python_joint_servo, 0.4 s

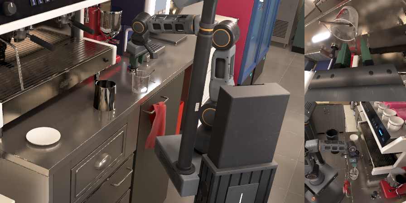R joints -46 -3 104 -13 70 18, 359 250 1165, 27 -4 -96, -50 85 -17, 26. Torso joints 495. Camera -1262 806 1823, 83 -33 -44, -32 -94 10
arm.servo_j([-0.802, -0.049, 1.810, -0.235, 1.229, 0.315])
arm.gripper.move(0.026)
torso.move(0.495)

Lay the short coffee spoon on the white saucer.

arm.servo_j([-0.960, 0.067, 1.653, -0.129, 1.363, 0.239])
arm.gripper.move(0.024)
